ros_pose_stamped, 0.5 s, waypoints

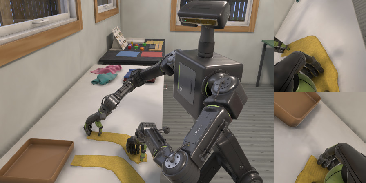R 488 -273 817, -1 -5 -100, 92 -39 1, 40, tips 15 19 124, 21 74 125, 4 74 125, -13 75 121, -28 77 109. L 297 -33 816, 4 0 -100, -13 99 0, 40, tips 15 -19 124, 21 -74 125, 4 -74 125, -13 -75 122, -28 -77 110. Base. Camera 542 897 1534, -23 -90 -38, -97 25 0
right_pose: {position: {x: 0.4879, y: -0.2734, z: 0.8167}, orientation: {x: 0.832, y: 0.554, z: -0.019, w: 0.019}}
right_gripper: {position: 0.0398}
right_thumb: {thumb_x: 0.0147, thumb_y: 0.0191, thumb_z: 0.1244}
right_index: {index_x: 0.0206, index_y: 0.0737, index_z: 0.1252}
right_middle: {middle_x: 0.0039, middle_y: 0.0740, middle_z: 0.1254}
right_ring: {ring_x: -0.0129, ring_y: 0.0746, ring_z: 0.1214}
right_little: {little_x: -0.0277, little_y: 0.0771, little_z: 0.1092}
left_pose: {position: {x: 0.2971, y: -0.0328, z: 0.8159}, orientation: {x: -0.064, y: 0.998, z: 0.001, w: 0.022}}
left_gripper: {position: 0.0398}
left_thumb: {thumb_x: 0.0153, thumb_y: -0.0192, thumb_z: 0.1243}
left_index: {index_x: 0.0210, index_y: -0.0739, index_z: 0.1255}
left_middle: {middle_x: 0.0040, middle_y: -0.0740, middle_z: 0.1251}
left_ring: {ring_x: -0.0125, ring_y: -0.0750, ring_z: 0.1215}
left_little: {little_x: -0.0279, little_y: -0.0769, little_z: 0.1096}
base: {forward: 0.0000, left: 0.0000, turn_left: 0.000}

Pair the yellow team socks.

right_pose: {position: {x: 0.4877, y: -0.2732, z: 0.8123}, orientation: {x: 0.832, y: 0.554, z: -0.019, w: 0.019}}
right_gripper: {position: 0.0357}
right_thumb: {thumb_x: 0.0155, thumb_y: 0.0228, thumb_z: 0.1243}
right_index: {index_x: 0.0213, index_y: 0.0719, index_z: 0.1261}
right_middle: {middle_x: 0.0039, middle_y: 0.0711, middle_z: 0.1253}
right_ring: {ring_x: -0.0129, ring_y: 0.0716, ring_z: 0.1214}
right_little: {little_x: -0.0277, little_y: 0.0731, little_z: 0.1092}
left_pose: {position: {x: 0.2971, y: -0.0316, z: 0.8120}, orientation: {x: -0.065, y: 0.998, z: 0.005, w: 0.021}}
left_gripper: {position: 0.0362}
left_thumb: {thumb_x: 0.0153, thumb_y: -0.0222, thumb_z: 0.1243}
left_index: {index_x: 0.0209, index_y: -0.0712, index_z: 0.1252}
left_middle: {middle_x: 0.0040, middle_y: -0.0713, middle_z: 0.1249}
left_ring: {ring_x: -0.0125, ring_y: -0.0720, ring_z: 0.1215}
left_little: {little_x: -0.0279, little_y: -0.0749, little_z: 0.1096}
